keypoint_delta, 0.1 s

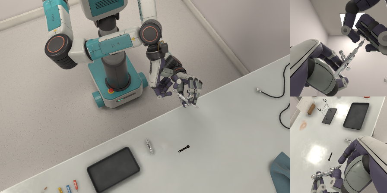R 93 806 438, 76 55 -33, -63 53 -57, 1, tips 18 33 104, 18 63 105, 6 36 87, -8 31 78, -18 32 71. L 144 847 418, 1 12 -99, -57 82 10, 21, tips 15 -29 122, 24 -65 122, 6 -66 123, -8 -29 64, -17 -31 56. Camera 1928, -1 89 46, 100 1 0

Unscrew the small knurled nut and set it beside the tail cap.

R500500501499497496499502503t500500500i500500500m500500500r499500499l500500500 L499500500509488499491513502t503477491i498511498m499511496r500500499l501500501
